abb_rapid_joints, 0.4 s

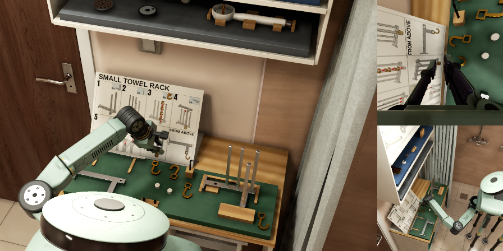R joints -72 103 75 105 78 72 55, 774 89 138, 43 -21 -88, -90 -3 -44, 18. Torso joints 609. Base. Camera -354 -265 1375, 71 15 -69, 22 -97 1
MoveAbsJ [-72.4,103.2,75.3,105.3,78.3,72.0,54.7], vmax, fine, tool0;
g_MoveTo 18.2;
Set_torso [609.2];
Set_base [0.0,0.0,0.0];

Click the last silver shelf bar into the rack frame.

MoveAbsJ [-64.9,107.5,84.4,84.2,76.4,87.4,69.7], vmax, fine, tool0;
Set_base [-0.1,0.0,0.0];
